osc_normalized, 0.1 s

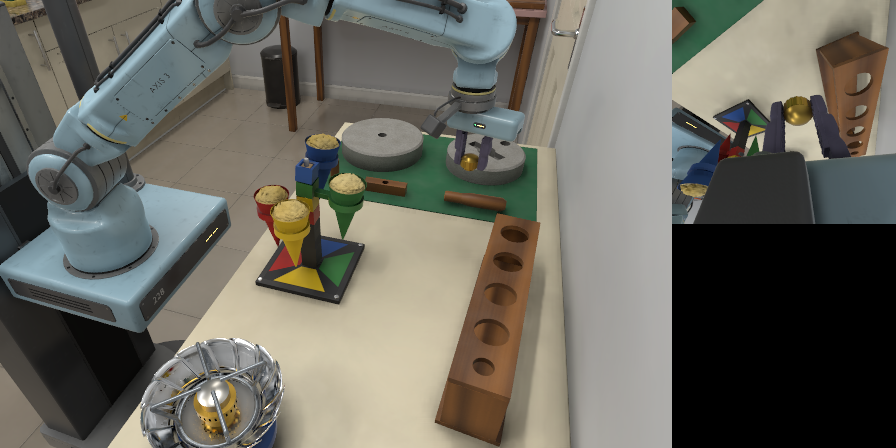R 652 207 182, 1 0 -100, 96 -26 1, 27. Base. Camera 687 -497 568, -27 75 -61, 95 32 -3

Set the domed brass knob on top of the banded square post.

[-0.140, -0.080, 0.059, 0.000, 0.000, 0.000, 0.99, 0.000, 0.000, 0.000]
